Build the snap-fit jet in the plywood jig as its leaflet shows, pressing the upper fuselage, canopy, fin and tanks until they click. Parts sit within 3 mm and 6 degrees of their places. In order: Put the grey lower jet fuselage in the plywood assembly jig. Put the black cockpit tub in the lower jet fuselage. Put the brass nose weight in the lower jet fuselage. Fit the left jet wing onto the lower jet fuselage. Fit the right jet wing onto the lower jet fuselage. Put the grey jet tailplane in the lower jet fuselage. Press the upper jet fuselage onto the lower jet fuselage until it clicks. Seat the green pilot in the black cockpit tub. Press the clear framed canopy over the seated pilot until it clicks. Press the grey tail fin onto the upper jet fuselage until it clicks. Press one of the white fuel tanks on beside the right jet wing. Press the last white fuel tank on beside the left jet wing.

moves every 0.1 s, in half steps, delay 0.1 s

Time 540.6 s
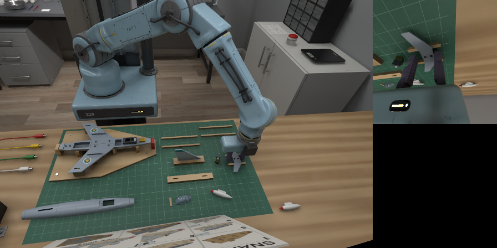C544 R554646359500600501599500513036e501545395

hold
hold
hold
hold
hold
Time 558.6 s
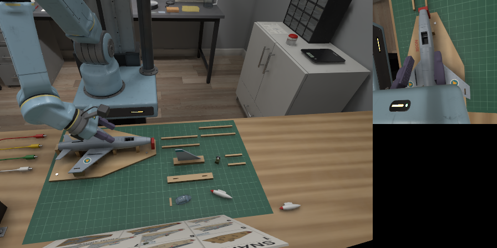C544 R456625358567573515522500402045e423512379

R610490495499462498500
R608496495499462498500
R610498495500462500500
R611500494500464500500
R611502494499464498500
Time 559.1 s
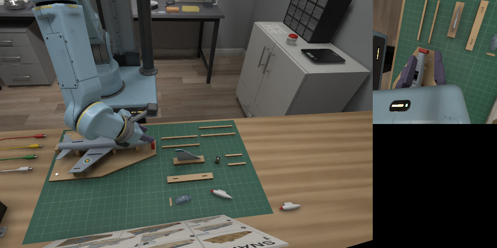C544 R486623357558572538555500417038e439516376

R608504495499464498500
R608506495499464498500
R610510495500462500500
R607514493500462500500
R605520494500464500500
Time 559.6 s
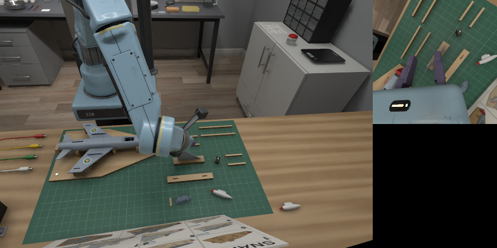C544 R518624355539572558583500444038e463532369

R595526495499468498500
R575536497499476498500
R546542498500486500500
R523534499
R508520498
